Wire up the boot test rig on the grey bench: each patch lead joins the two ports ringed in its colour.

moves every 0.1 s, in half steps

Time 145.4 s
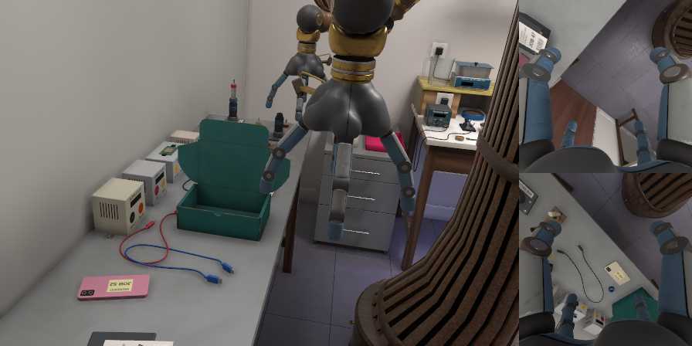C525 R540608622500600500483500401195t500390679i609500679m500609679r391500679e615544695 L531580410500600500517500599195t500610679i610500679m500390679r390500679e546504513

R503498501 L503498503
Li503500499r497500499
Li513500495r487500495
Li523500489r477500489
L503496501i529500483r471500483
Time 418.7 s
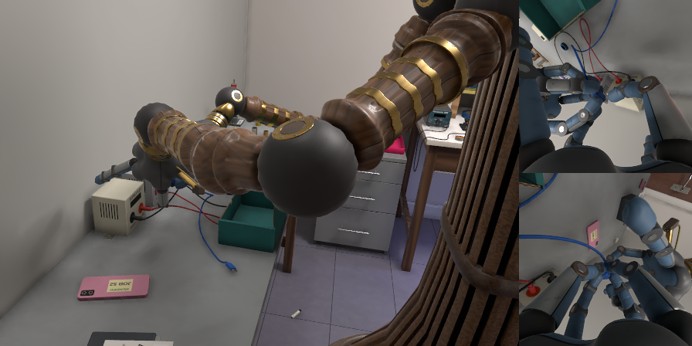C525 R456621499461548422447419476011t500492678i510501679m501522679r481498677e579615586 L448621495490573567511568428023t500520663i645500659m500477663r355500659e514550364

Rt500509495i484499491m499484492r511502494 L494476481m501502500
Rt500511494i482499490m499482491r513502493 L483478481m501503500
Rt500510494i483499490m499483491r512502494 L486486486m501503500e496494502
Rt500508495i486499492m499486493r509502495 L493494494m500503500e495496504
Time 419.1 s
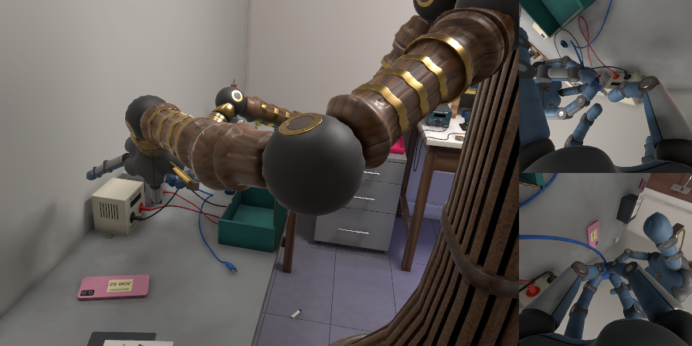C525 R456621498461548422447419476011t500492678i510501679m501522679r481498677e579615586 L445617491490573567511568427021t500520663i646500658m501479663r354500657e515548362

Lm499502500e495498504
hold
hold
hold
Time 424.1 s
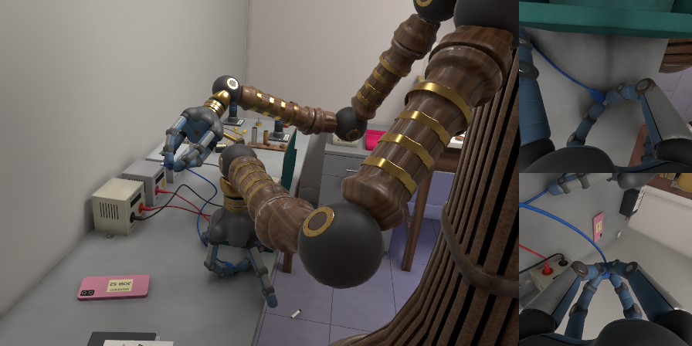C525 R452617512461548422447419476011t500492678i510501679m501522679r481498677e577612593 L492667470501600500581499558009t500514663i643500660m500485663r357500660e528581374

Lt500496498i492500506m500506497r508500506
Li492500506r508500506
Lr508500505
Li492500506r508500505
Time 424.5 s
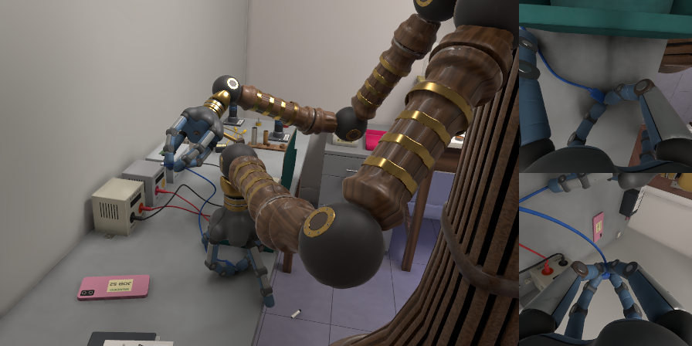C525 R452617512461548422447419476011t500492678i510501679m501522679r481498677e577611593 L492666470500600501581499558006t500513662i638500664m500487662r367500667e528581374

Li492500505r506500504
Lr501500501
Lr499500500
L502500499i495500504r497500498
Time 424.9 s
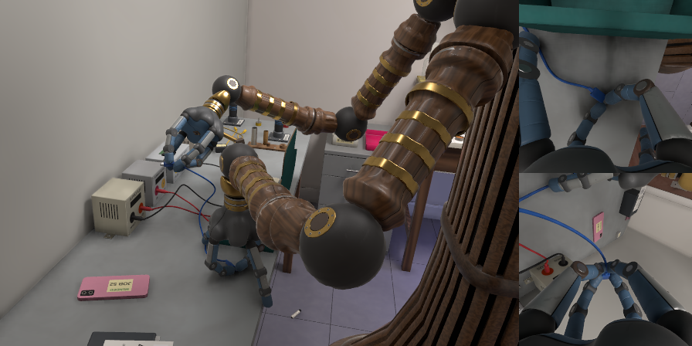C525 R452617513461548422447419476011t500492678i510501679m501522679r481498677e577611593 L492666470500600501582499558005t500513662i636500665m500488662r371500670e529581373

L502494499i497500503r497500498
L502480499i497500503m500504497
L502462499t500496497i495500503m500505497r501500500
L503454501498500501500i495500503r505500503
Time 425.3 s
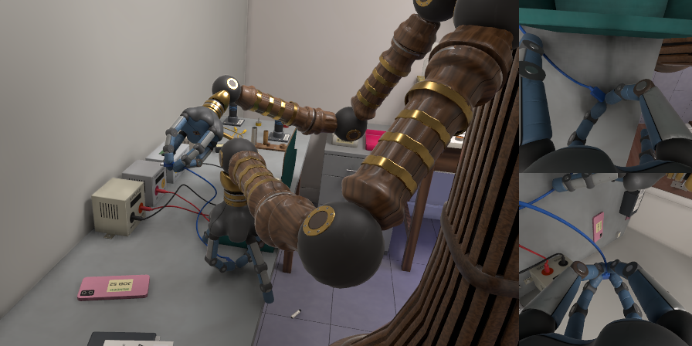C525 R452617512461548422447419476011t500492678i510501679m501522679r481498677e577612593 L492662470500600501582499558004t500513662i632500668m500489661r369500669e528580373

L503460501t500497498i494500504m500503499r508500505e486484497
L503474501i492500505r507500504
Lm500503499r507500504
Li496500502r505500503
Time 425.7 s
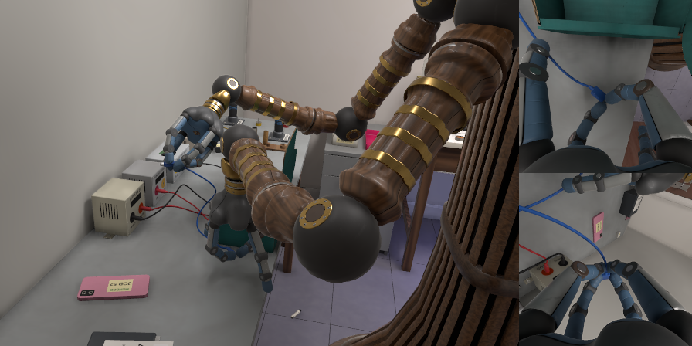C525 R452617512461548422447419476011t500492678i510501679m501522679r481498677e577612593 L492656470500600500581500558004t500513663i624500673m500489661r377500673e526578372

Li497500501r504500502
Lt500496497
L503502501i497500501
L502508499i497500501
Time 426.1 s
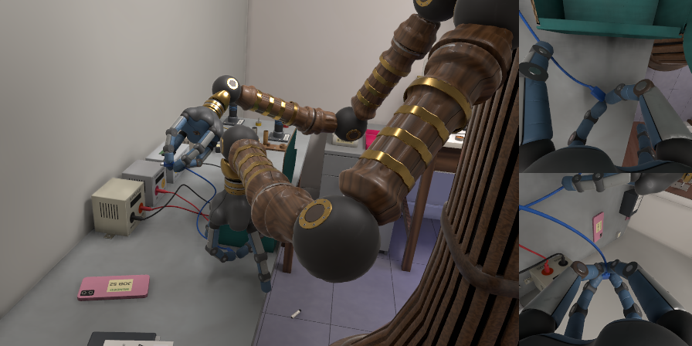C525 R452617512461548422447419476011t500492678i510501679m501522679r481498677e577612593 L492657470500600500582500558003t500513663i620500675m500490661r381500675e526578372

L500518500
L499530498
L499530498
L502522499
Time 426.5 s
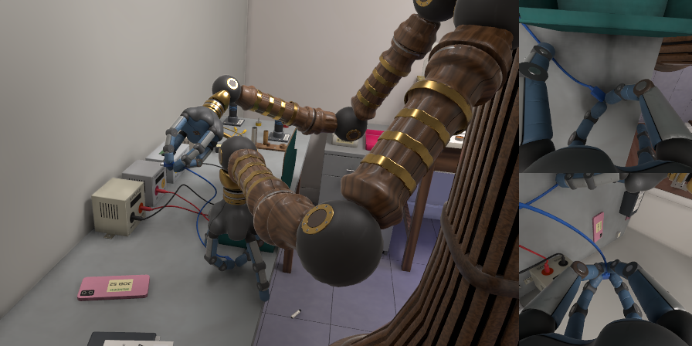C525 R452617512461548422447419476011t500492678i510501679m501522679r481498677e577612593 L492663470500600500582500558003t500513663i619500675m500490661r381500675e528580373

L502512499r501500500
hold
L501500502
Li499500501m500504497r501500501
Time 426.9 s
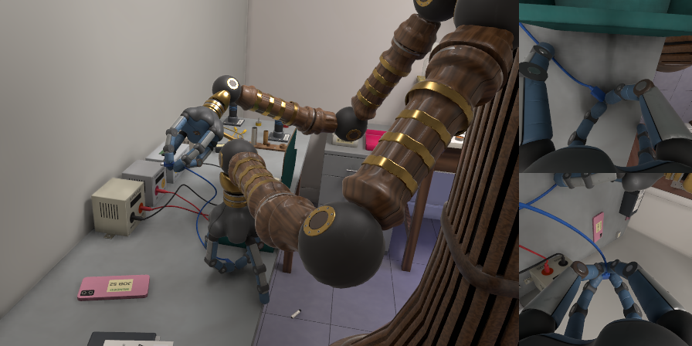C525 R452617512461548422447419476011t500492678i510501679m501522679r481498677e577611593 L492664470500600500582500558003t500513663i619500675m500490661r381500675e528580373

Li498500501m500504498
Lt500495497m500505497r502500502
L502504499t500496497i502500499m500504498r499500500
L502508499t500498498i513500493m499500500r487500493
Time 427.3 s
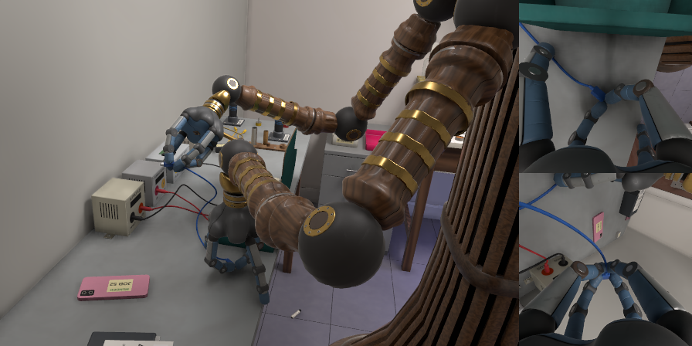C525 R452617512461548422447419476011t500492678i510501679m501522679r481498677e577611593 L491664470500600500581500558002t500513663i619500675m500491660r380500675e528580373

L503510501t500501499i518500489m500496502
L503512501t500502500i522500486m500495503r477500484
L500508500t500502500i521500485m500495502r482500486
L502504499i511500491m500497501
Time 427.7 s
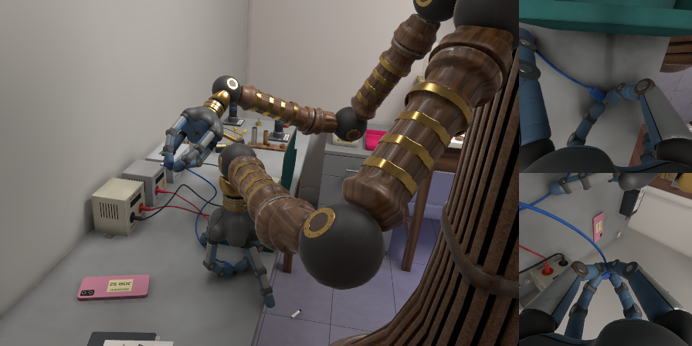C525 R452617512461548422447419476011t500492678i510501679m501522679r481498677e577612593 L491666470500600500581500558009t500515663i644500660m500485663r358500660e528581374

L503504501i505500496m500499500
L503502501
hold
hold
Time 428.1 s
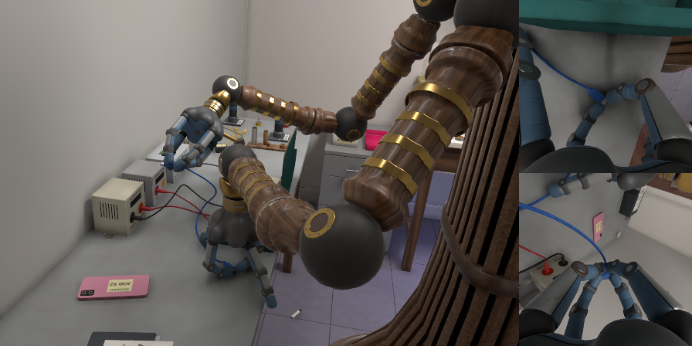C525 R452617512461548422447419476011t500492678i510501679m501522679r481498677e577612593 L491667470500600500581500558010t500515663i646500657m500485663r354500657e529581374

R503498501511502500500 Lt500503500m500497500
R503496501524502501500 Lt500504500m500495500
R502494504540504503500 Lm500496500
R502492504549508503500 Lm500498500
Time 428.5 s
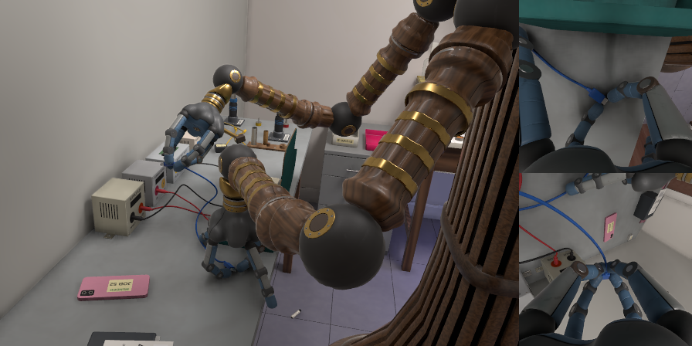C525 R452617513458564435447425460011t500492678i510501679m501522679r481498677e573609596 L491667470500600500582500558018t500519663i646500658m500481663r354500657e529581374

R502492504554510504500t500509495i485499491m499484492r511502495
R502494504554508504500t500511494i483499490m499482491r513502494
R502494504543506504500t500512493i481499488m499480489r515502492
R501494502529506503500
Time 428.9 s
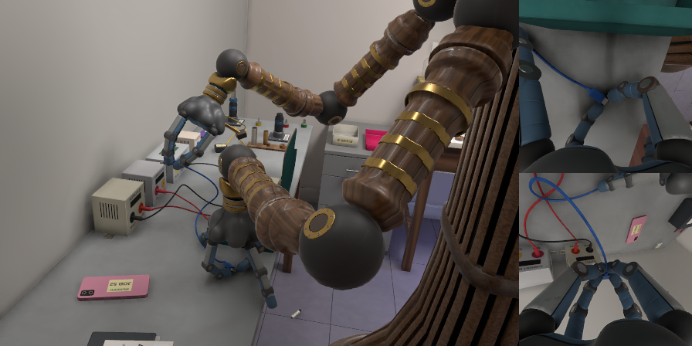C525 R452616515454581463446442440010t500492678i510501679m501522679r481498677e561601600 L491667470500600500582500558018t500519663i646500658m500481663r354500657e529581374

R503498501516504502500t500508495i486499492m499486493r509502495
R503498501
R503498501502500499500
hold
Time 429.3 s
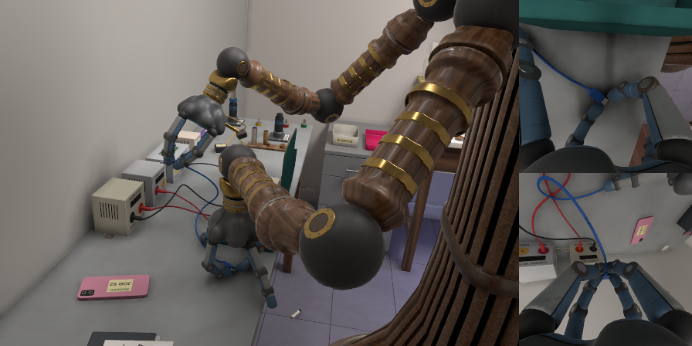C525 R452616515453582468445445437011t500492678i510501679m501522679r481498677e558599599 L491667470500600500582500558018t500519663i646500658m500481663r354500657e529581374

hold
hold
hold
R502494504504506500500
R500490506509514501500
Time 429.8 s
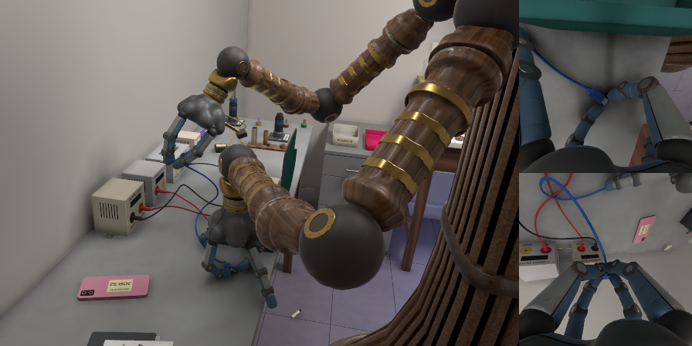C525 R452616516452583472443446438011t500492678i510501679m501522679r481498677e557599599 L491667470500600500581500558018t500519663i646500658m500481663r354500657e529581374

R500486504517524499500e463480489
R499484507523530499500e447472483
R497480508526534500500t500509495i485499491m499484492r511502495e441470473
R497480508526536500500t500510494i483499490m499482491r513502493e440468464
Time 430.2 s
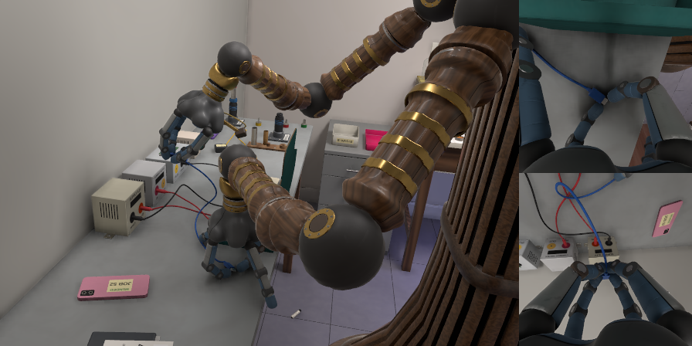C525 R451612518449586497429456445011t500492678i510501679m501522679r481498677e548594595 L491667470500600500582500558018t500519663i646500658m500481663r354500657e529581374

R497480508526536500500t500512493i481499488m499481489r515502492e440466460
R497482508524534501500e441466457
R499484507520526500500 Le494496500
R499488507513518501500m499481490
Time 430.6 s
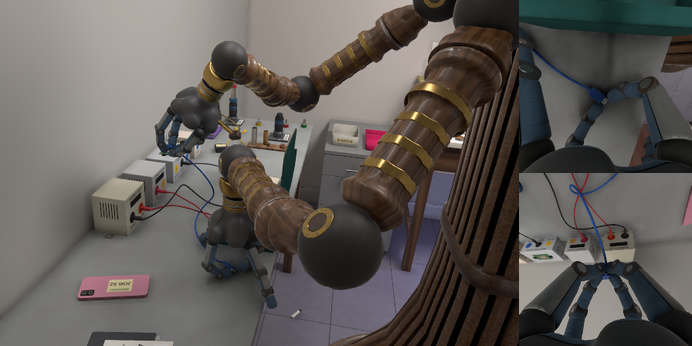C525 R450609520451584522418464455010t500492678i510501679m501522679r481498677e537588588 L491667470500600500582500558018t500519663i646500658m500481663r354500657e528581374

R500494504507510501500t500510495i484499491m499484492r512502494
R503498501504504500500t500508495i487499492m499486493r509502495
hold
R503498501t500508495
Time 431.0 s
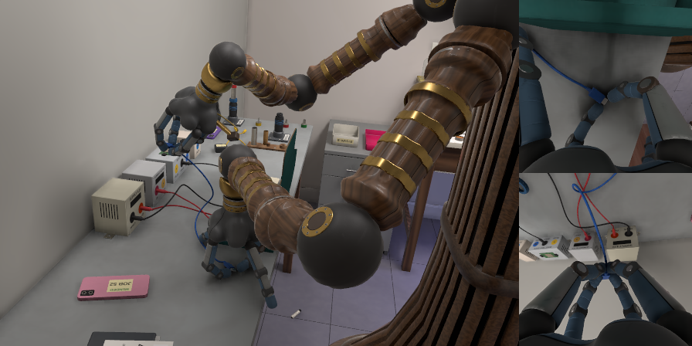C525 R449609521452584526417465457011t500492678i510501679m501522679r481498677e534586585 L491667470500600500582500558018t500519663i646500658m500481663r354500657e528581374

hold
hold
L502490499500494500500t500499499m500501499
L502482499500490500500t500497498i498500502m500505497r503500503
L505482507500492500500t500499499i499500500m500502499r500500501
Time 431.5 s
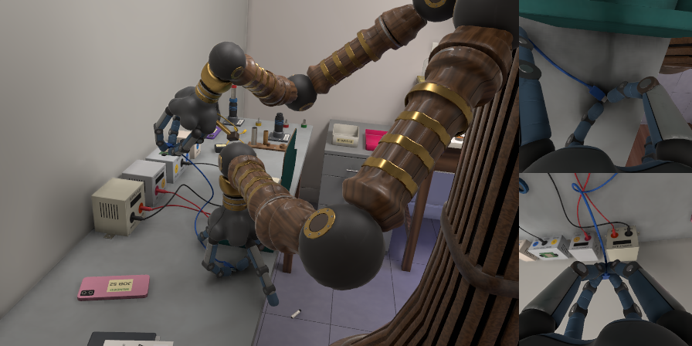C525 R449609521452584526417465457011t500492678i510501679m501522679r481498677e534586585 L491665469500600500579500561016t500518662i646500658m500482662r354500658e529581373

L508488514t500497498i498500502m500505497r504500503
L506498510t500495497i495500504m500508495r507500506
L502506504t500494497i493500506m500508495r509500508
L498508501t500502502i504500496m500498503r494500495
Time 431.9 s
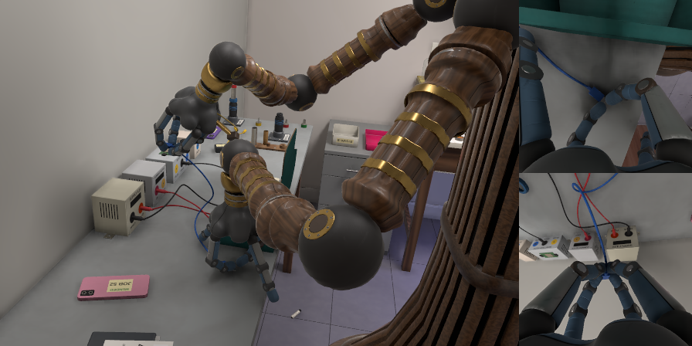C525 R449609521452584526417465457011t500492678i510501679m501522679r481498677e534586585 L492665471500600500578500562003t500513659i640500663m500490657r363500665e529582374

L497506499t500504504m500493506r495500496
L497506497r494500495
L497506497r496500496
L498506496
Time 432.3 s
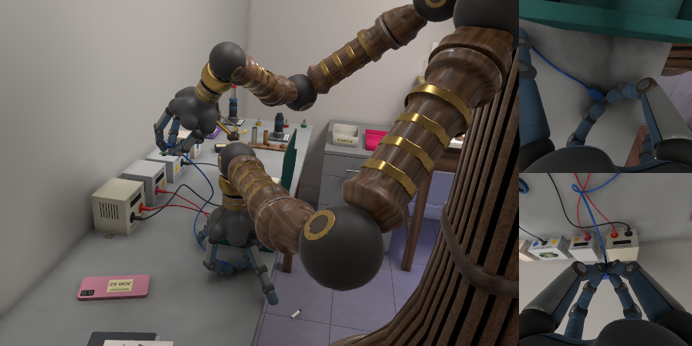C525 R449609521452584526417465457011t500492678i510501679m501522679r481498677e534586585 L491666470500600500578500562012t500517663i645500658m500485662r357500660e529582374

L499506498r497500497
Lr495500496
Lr497500497
Lt500501500r496500497
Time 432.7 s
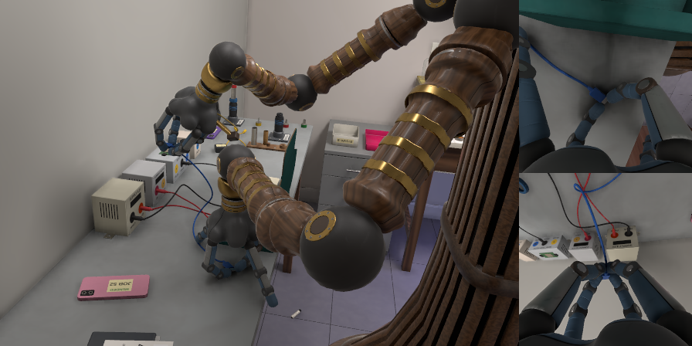C525 R449609521452584526417465457011t500492678i510501679m501522679r481498677e534586585 L491667470500600500578500562013t500516663i646500657m500484663r355500659e529582374

Lr499500499
L503498501499500503500
L503498503491500510500m500498501
L504496505484500518500m500499500r498500498
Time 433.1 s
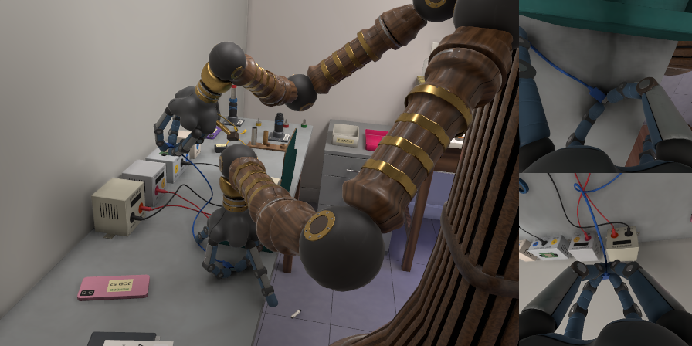C525 R449609521452584526417465457011t500492678i510501679m501522679r481498677e534586585 L491667470497600498578504562014t500517662i646500657m500483663r356500660e528582375

L504496505488500514500e480496515
L502498504496500506500
Lt500500501
hold
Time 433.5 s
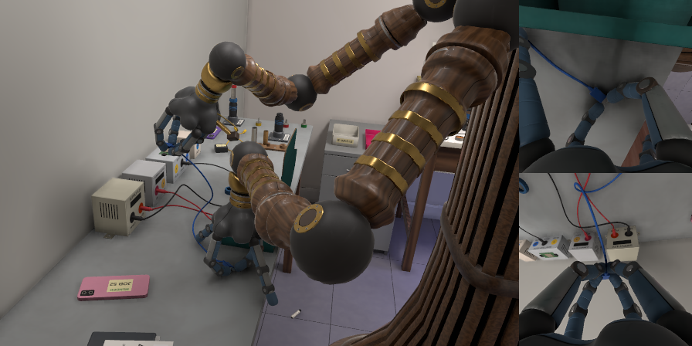C525 R449609521452584526417465457011t500492678i510501679m501522679r481498677e534586585 L490667470491599492578512562015t500517662i646500657m500483663r356500660e526582377

Lt500498500m500503500r498500498
Lt500499499m500502499
Lt500497498i496500503m500506497r500499500
L503498501t500494496i493500506m500509494r504500503
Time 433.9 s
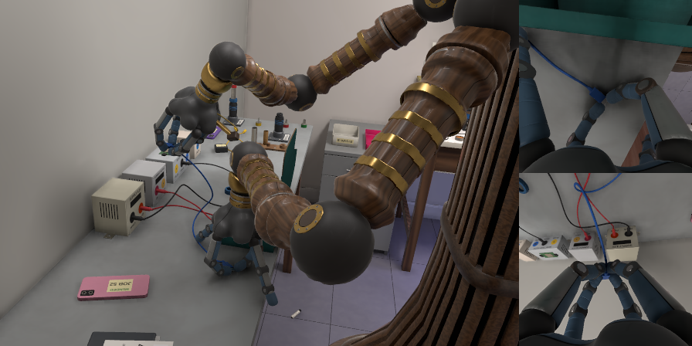C525 R449609521452584526417465457011t500492678i510501679m501522679r481498677e534586585 L490667470491599492578512562010t500515662i645500658m500485662r357500660e526582377

Lt500493496i492500506m500511493r507500506
Lt500496498i492500506m500506496r508500506
Li492500506m500504498
L502502499504500494500t500497499i492500505m500501501r504500503
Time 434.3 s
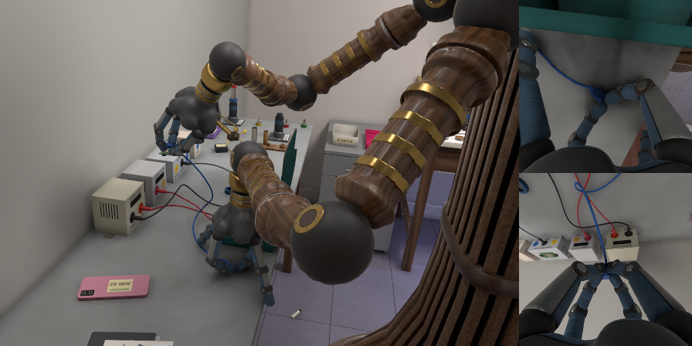C525 R449609521452584526417465457011t500492678i510501679m501522679r481498677e534586585 L491666470491599493578512562003t500513661i637500664m500491658r366500668e526582377

L502502499509500490500t500497498i492500505m500501500r506500504
L500502500510500487500t500496498i492500505m500503499r507500504
L500504500508500488500t500496497i492500505r503500502
L503504501505500491500i492500505m500504498r504500502
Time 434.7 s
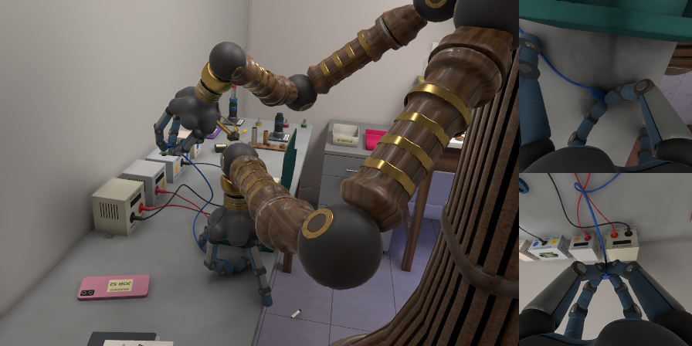C525 R449609521452584526417465457011t500492678i510501679m501522679r481498677e534586585 L491667470498600500578501562002t500513662i634500666m500490659r371500671e528582374

Lt500495497i492500505r506500503
Lt500496498i492500505r505500503
Lt500497498m500502500r506500503
L503502501t500498498i494500504m501500501r504500502
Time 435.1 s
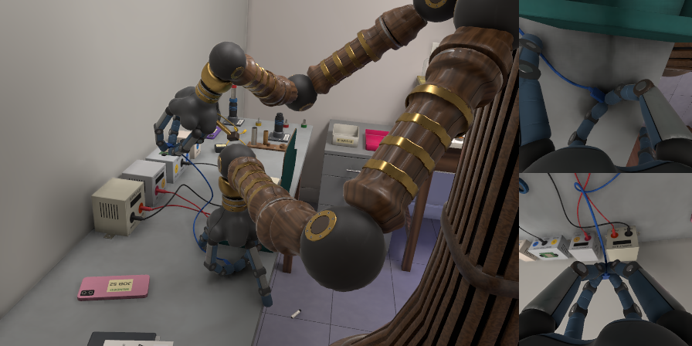C525 R449609521452584526417465457011t500492678i510501679m501522679r481498677e534586585 L491667470500600501578500562002t500512662i632500667m499491658r372500671e529582374

L503496501i496500503r501500500
L501488502i497500503r499500499
L500482500i499500501m500501500r497500498
L503480501t500497498i499500501m500502499
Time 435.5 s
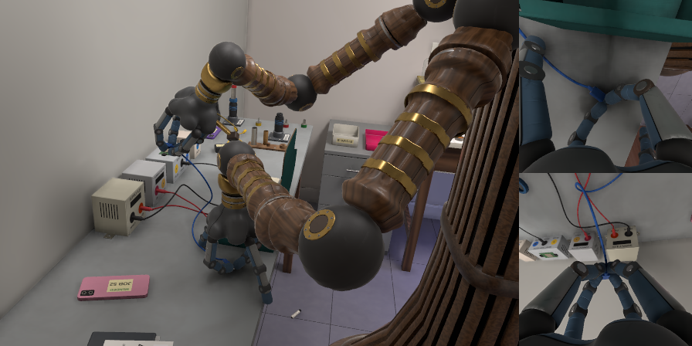C525 R449609521452584526417465457011t500492678i510501679m501522679r481498677e534586585 L491665470500600501578499562003t500513662i630500670m500490660r372500671e528581374

L503480501t500496497i498500501m500503498r499500500
L503480501i497500502m500504498r502500501
Lt500495497i496500502m500505498r504500502
Li496500502m500504498r504500502
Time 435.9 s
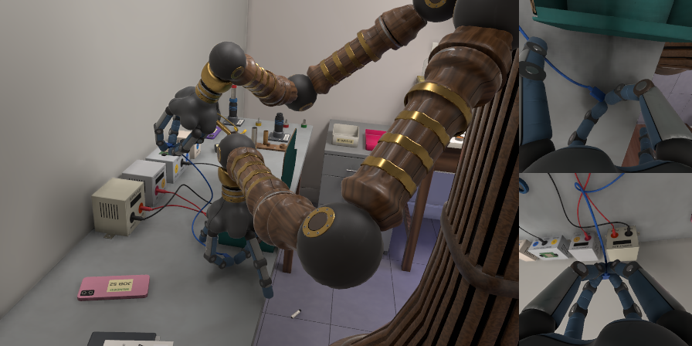C525 R449609521452584526417465457011t500492678i510501679m501522679r481498677e534586585 L491661470500600500578500562002t500513662i628500671m500491659r373500671e528581374

Lt500497498i499500501m500500501r501500501
Li503500498m500501501r497500498
R503498503 L501494502i505500497r495500497e492492501
R503496507498500501500 L493482499500504500500
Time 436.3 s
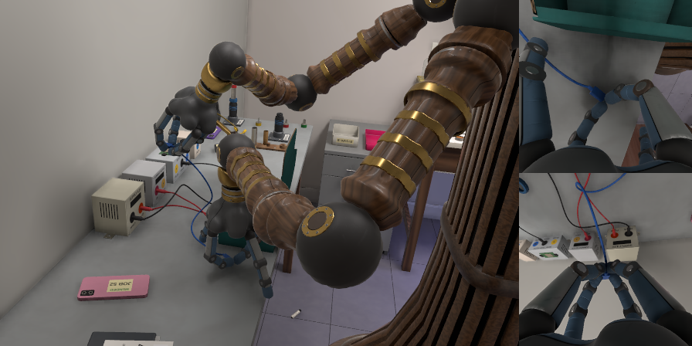C525 R449609521452584526417465457011t500492678i510501679m501522679r481498677e534586586 L491661470500600500578499562002t500513663i628500671m500491660r372500671e527580374

R503492512496498502500 L485466495500512500500t500496497i504500498m500502499r496500498
R503490518494496502500 L473446492500520500500i501500499m500503498r499500500
R502486525494496502500 L462430492500528500500t500495496i498500501m500504497r502500501
R503486529494494502500 L450424499498544501500t500496497i496500502m500503499e444432500
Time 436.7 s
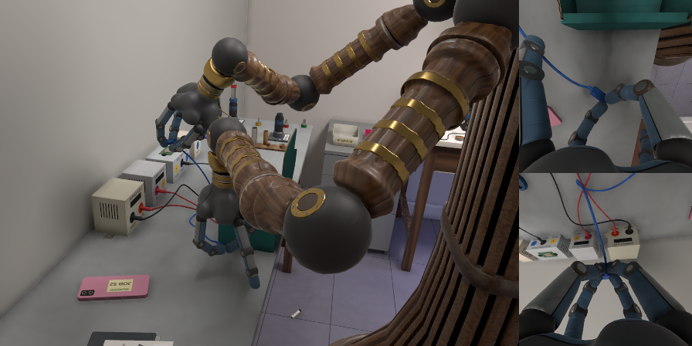C525 R449607524450584522418463456011t500492678i510501679m501522679r481498677e537587589 L484650468500600500587499550001t500512663i630500669m500491660r369500669e522572372

R503486527493494503500 L441426505498560501500i500500501m500501500r501500500e434422508
R503486527493496503500 L436426512500570500500i502500499m500501500r498500499e434418514
R503484527493496503500 L433428517501574502500e439418519
R503486529494494502500 L436430524502574506500i502500498r497500498e446426522
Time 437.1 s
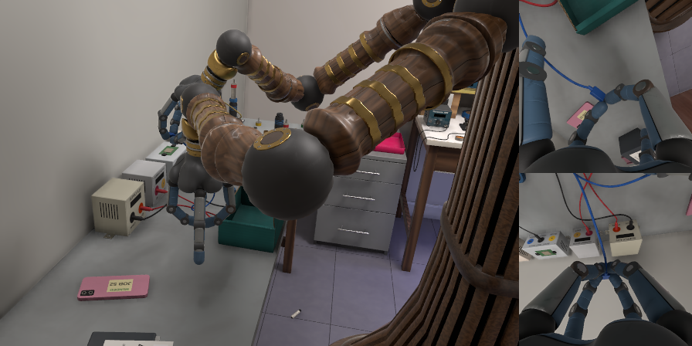C525 R449604530448584516421459455011t500492678i510501679m501522679r481498677e542589595 L470634471500600500600500501002t500512663i630500670m500491660r369500669e508554374

R503488533494494502500 L442432533505576507500e454436525
R504490542494496502500 L447434546506576508500e460444528
R508490551494496500500 L451438555507574512500e465454530
R509494563496494500500 L456442561511574515500e472464527
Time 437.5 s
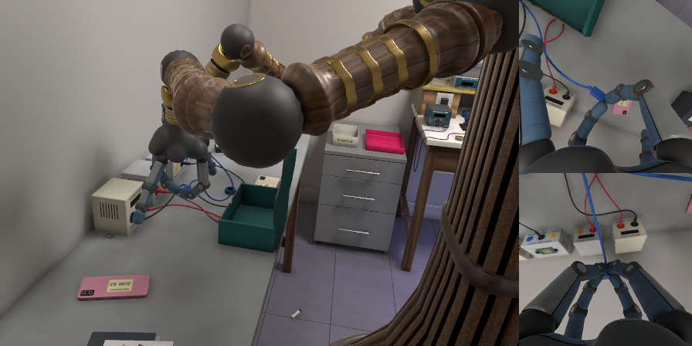C525 R450602538446584510423456454011t500492678i510501679m501522679r481498677e548591602 L457620480495600506584507446002t500512663i632500668m500491660r367500668e499541380

R510496572496496502500 L460444566512574514500e475470528
R512498582496496502500i485498491m499485492r510502495 L468450574517570515500e480482526
R515498587498496501500i486499493m499486493r509502496 L476456584523566514500e487500525
R513498590498496501500i485499492m499485492r510502495 L486464590529564512500e491518525
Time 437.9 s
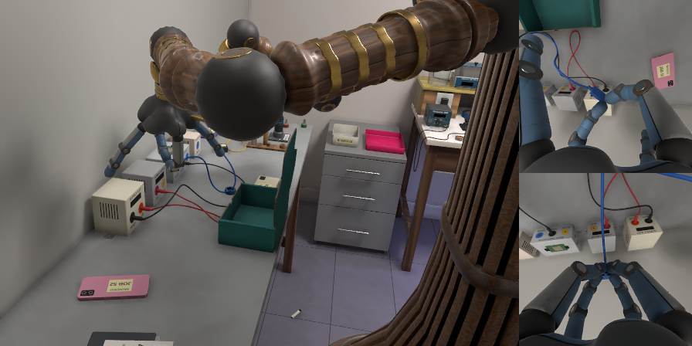C525 R452601556445583506425454452011t500492678i510501679m501522679r481498677e560593611 L449609497492597522542523412002t500512663i632500668m500491660r367500668e495536385

R513500590498496501500i486499493m499486493 L496470599534560510500e493534531
R514500592497496499500i486499492 L501476606538558508500e495548539
R513500590497496499500i486499491m500485492 L504480604538554508500e496556547
R513500590498496501500i486499492m500486493 L506486586532542504500e497548545
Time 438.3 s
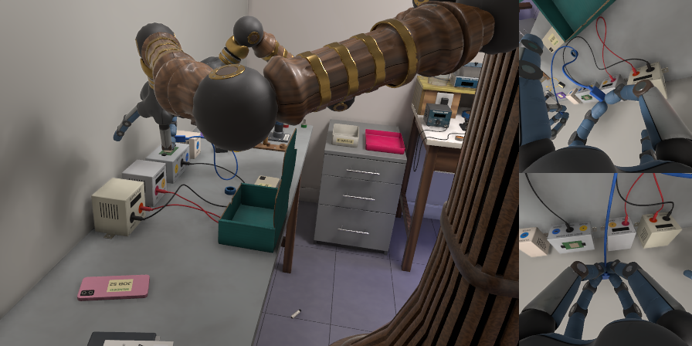C525 R455602575445583502427453451011t500492678i510501679m501522679r481498677e572595619 L449603521503588548499548412002t500512663i632500668m500491660r367500668e493544394

R514500585498496501500 L506492560523530503500e496536538
R513498568498496501500i486499491m499485492 L506496530514516503500e500524522
R510498546i486499492m499486493 L505498507
R505498522
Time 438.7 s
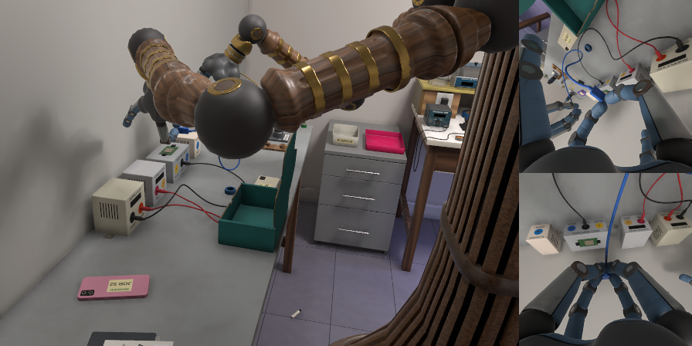C525 R457602591444583499429452449011t500492678i510501679m500522679r481498677e581595623 L450601530510582556486557419002t500512663i632500668m500491660r367500668e493549398

R503498507 L503500497
hold
hold
hold
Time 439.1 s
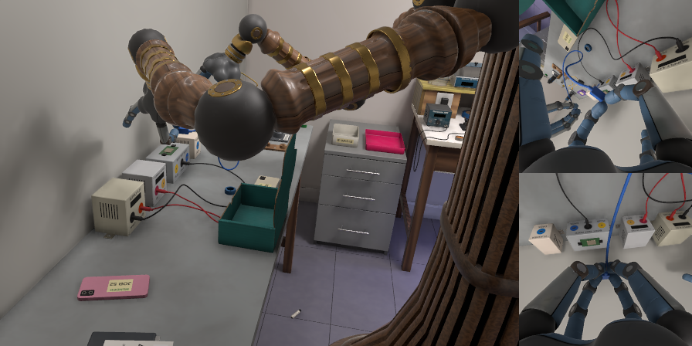C525 R457602592444583500428452449011t500492678i510501679m500522679r481498677e582595623 L450601530509582557486557419002t500512663i632500668m500491660r367500668e493549398

R502498499500498500500
hold
L503498497
hold
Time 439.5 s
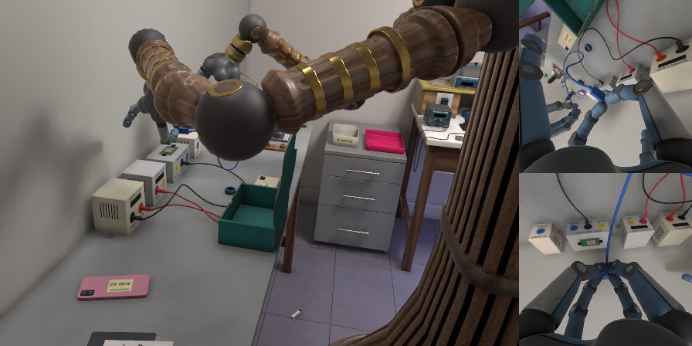C525 R457602592444583499429452449011t500492678i510501679m500522679r481498677e582595624 L450601530509582556486557419002t500512663i632500668m500491660r367500668e493549398

hold
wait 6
R505502522501500502500 L504498524501504502500
R508506551501498502500 L508500555502506506500
R513512583503496503500e539498521 L512500590504508509500e477500570
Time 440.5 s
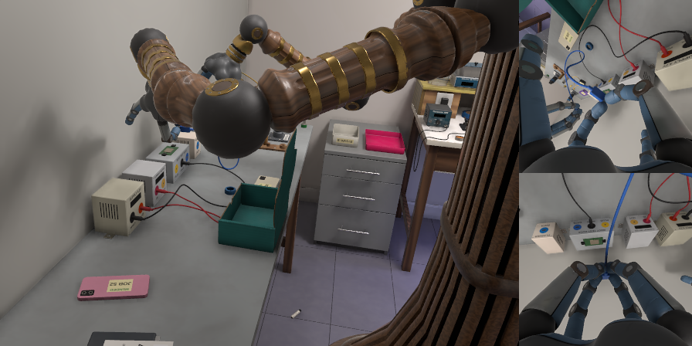C525 R458603597444583499430452448011t500492678i510501679m500522679r481498677e585595624 L451602535510582557483558420002t500512663i632500668m500491660r367500668e491549403

R517516608503496503500e549496523 L513500614505510511500e472494590
R516518617502496504500m500485492e550496521 L516500623505512513500e475496601
R515520615502496506500t500510494i484499490m500483491r512502494e544494518 L515498624506512515500e482498603
R514530602504498505500t500511494i482499489m500482490r514502493e540498512 L513498620506512515500e485496606
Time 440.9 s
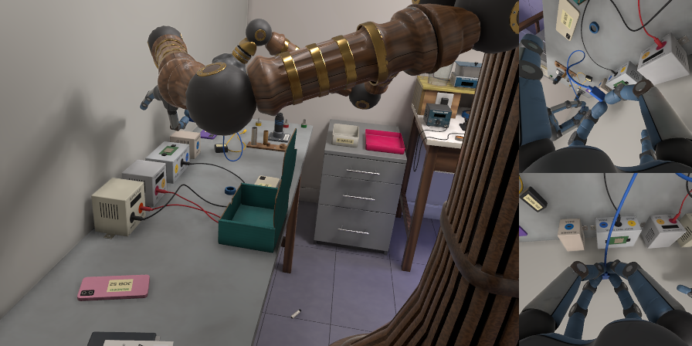C525 R461607622442581499433451445010t500492678i510501679m500522679r481498677e596595629 L453602562508580559471558424002t500512663i632500668m500491660r367500668e486548423

R513544590503498503500t500512493i481499488m500481489r515502492 L513500620507512512500e493496607
R508566570 L510502619507510512500e498496611
R504584557 L509506620505510513500e505496617
R504594542 L507508621505508513500e512496618
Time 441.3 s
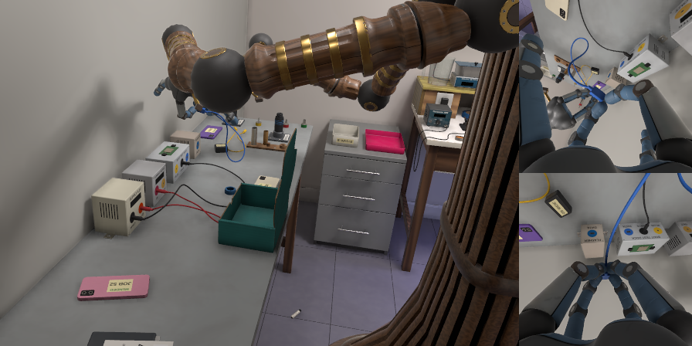C525 R462622640441580499434451443010t500492678i509502679m500522679r481498677e603597628 L455603589507579561459558430002t500512663i632500668m500491660r367500668e486547448

R503592529 L507508616507508512500e519496618
R504568514 L505506591506506508500t500497498i501500500m500503499
R502542499 L504504561503504507500
R502518495 L502500530
